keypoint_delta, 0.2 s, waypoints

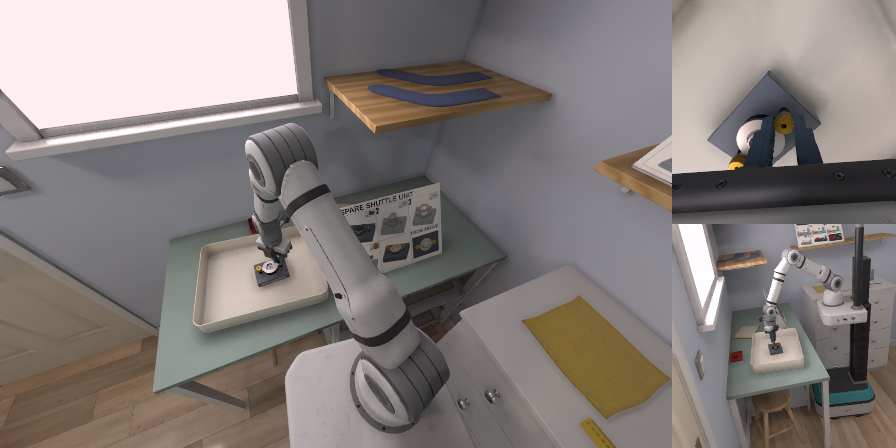R -214 757 499, 0 100 0, 95 0 -32, 19. Base. Head -14 48. Camera 828, 0 74 67, 100 0 0

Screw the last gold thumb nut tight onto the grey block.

R500500500528500519474500482 B500500500 E500500
